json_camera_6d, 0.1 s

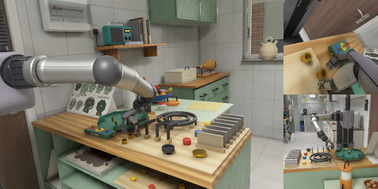R -51 164 964, 8 98 20, -91 -1 41, 33, tips 12 16 105, 20 62 106, 5 62 106, -9 34 56. Base. Camera 390, -8 -98 -20
{"arm": {"position": [-0.051, 0.164, 0.964], "rotation": [-0.408, 0.214, -0.888, -0.910, -0.013, 0.415], "gripper": 0.033, "thumb": [0.012, 0.016, 0.105], "index": [0.020, 0.062, 0.106], "middle": [0.005, 0.062, 0.106], "ring": [-0.009, 0.034, 0.056]}, "base": [0.000, 0.000, 0.000]}

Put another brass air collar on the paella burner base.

{"arm": {"position": [-0.050, 0.181, 0.967], "rotation": [-0.408, 0.216, -0.887, -0.910, -0.011, 0.415], "gripper": 0.033, "thumb": [0.012, 0.016, 0.105], "index": [0.020, 0.062, 0.106], "middle": [0.005, 0.062, 0.106], "ring": [-0.009, 0.034, 0.055]}, "base": [0.000, 0.000, 0.000]}
